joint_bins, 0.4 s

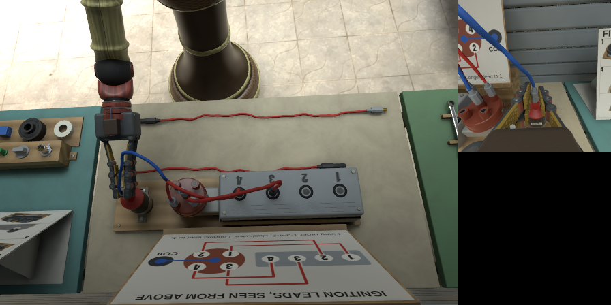R joints 29 34 70 43 -21 -36 13, 801 -362 165, 89 -26 -39, -28 -96 -1, 17. Torso joints 437. Camera 1055 -133 882, -34 4 -94, 31 95 -7

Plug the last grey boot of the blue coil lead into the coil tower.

128 129 128 127 127 127 129 52 128
